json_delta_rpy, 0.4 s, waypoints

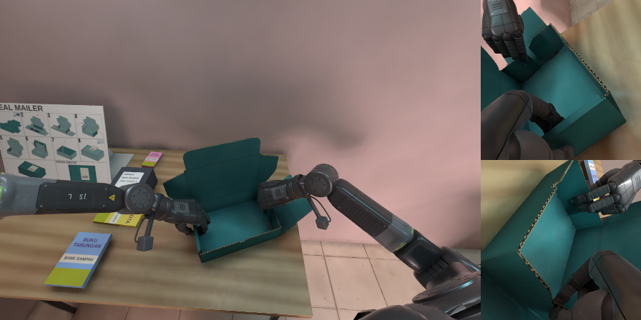R 414 -244 51, 47 -5 -88, 12 99 1, 0, tips 15 41 123, 17 52 125, 6 45 62, -10 43 56, -22 42 51. L 400 -6 45, 3 -1 -100, 4 100 -1, 5, tips 16 -42 123, 23 -62 124, 6 -62 124, -10 -44 54, -22 -41 51. Base. Camera 73 -30 613, 69 -25 -68, -34 -94 0

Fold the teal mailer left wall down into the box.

{"right": {"position": {"x": -0.8, "y": 0.3, "z": -2.7}, "rotation": {"roll": -0.3, "pitch": 1.3, "yaw": 0.0}, "thumb": {"thumb_x": 7.9, "thumb_y": 28.0, "thumb_z": -14.0}, "index": {"index_x": 5.9, "index_y": -28.2, "index_z": -16.5}, "middle": {"middle_x": 0.0, "middle_y": 0.0, "middle_z": -0.2}, "ring": {"ring_x": -0.1, "ring_y": 0.3, "ring_z": -0.1}, "little": {"little_x": 0.7, "little_y": -0.9, "little_z": 0.6}}, "left": {"position": {"x": -2.7, "y": 3.2, "z": -15.3}, "rotation": {"roll": 0.6, "pitch": 1.6, "yaw": 0.2}, "grip": 0.06, "thumb": {"thumb_x": 0.0, "thumb_y": 0.8, "thumb_z": 0.0}, "index": {"index_x": 0.4, "index_y": -0.5, "index_z": 0.1}, "middle": {"middle_x": 0.0, "middle_y": -1.0, "middle_z": 0.4}, "ring": {"ring_x": -0.2, "ring_y": 0.4, "ring_z": 1.6}, "little": {"little_x": 0.8, "little_y": 0.9, "little_z": 0.9}}, "base": {"forward": 0.0, "left": 0.2, "turn_left": 0.0}}
